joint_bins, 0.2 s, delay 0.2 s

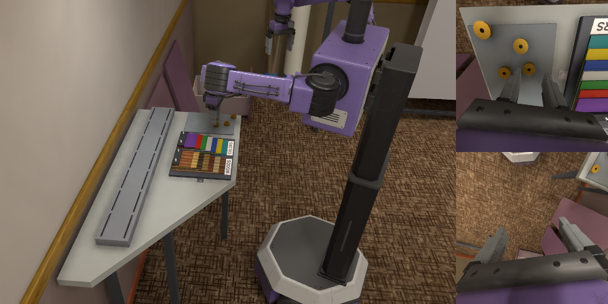R joints 155 73 35 129 74 105 -128, 383 -292 257, 0 0 -100, 62 79 0, 94. L joints 93 15 64 81 -62 -77 97, 517 36 50, 0 1 -100, -19 98 1, 40. Torso joints 780. Base. Camera -114 1199 935, 34 -70 -63, -89 -45 2

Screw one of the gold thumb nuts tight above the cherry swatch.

128 129 127 128 127 128 127 255 128 127 128 127 128 128 128 108 128 128 128 128
